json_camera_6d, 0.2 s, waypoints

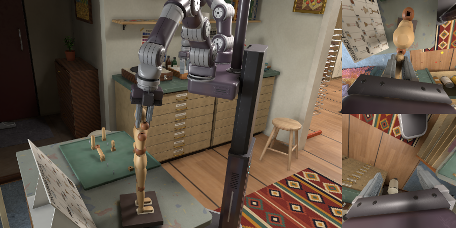R 90 -281 1821, -4 92 39, -39 34 -86, 94. L -91 30 917, -16 91 38, 97 7 24, 21. Base. Camera 799, 4 -92 -39
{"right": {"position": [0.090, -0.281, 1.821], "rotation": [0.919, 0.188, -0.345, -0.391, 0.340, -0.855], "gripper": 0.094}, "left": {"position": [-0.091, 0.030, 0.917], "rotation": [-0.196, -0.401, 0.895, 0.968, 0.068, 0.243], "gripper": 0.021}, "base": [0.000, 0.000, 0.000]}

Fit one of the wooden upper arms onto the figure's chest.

{"right": {"position": [0.090, -0.281, 1.821], "rotation": [0.919, 0.188, -0.345, -0.391, 0.339, -0.856], "gripper": 0.094}, "left": {"position": [-0.091, 0.035, 0.920], "rotation": [-0.196, -0.401, 0.895, 0.968, 0.068, 0.243], "gripper": 0.010}, "base": [0.000, 0.000, 0.000]}
